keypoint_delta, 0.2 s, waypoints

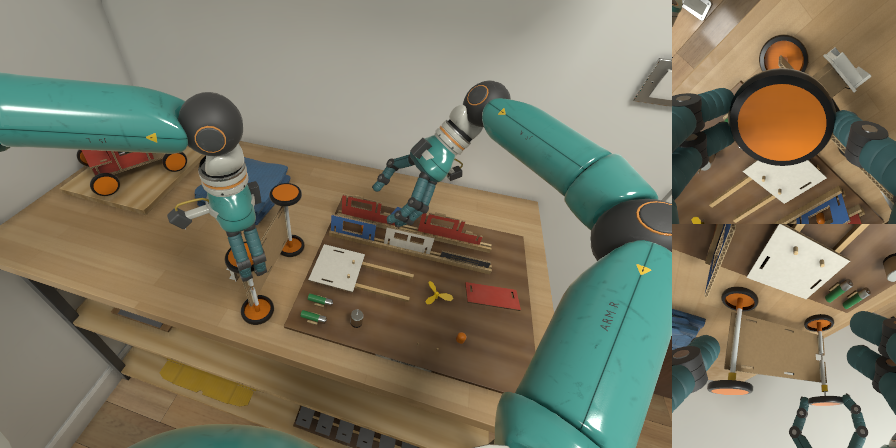R 113 446 512, -60 79 -15, 27 3 -96, 80, tips 0 -49 145, 12 48 147, -12 48 147. L -139 447 375, 1 100 0, -48 0 88, 58, tips 0 38 145, 12 -37 146, -12 -37 146. Base. Camera 621, 2 71 71, 100 -3 0

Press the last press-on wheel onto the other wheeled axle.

R500500500498500504501500496t500500500 L500505500507501486493501513t500485497i500512498m500511498 B500500500
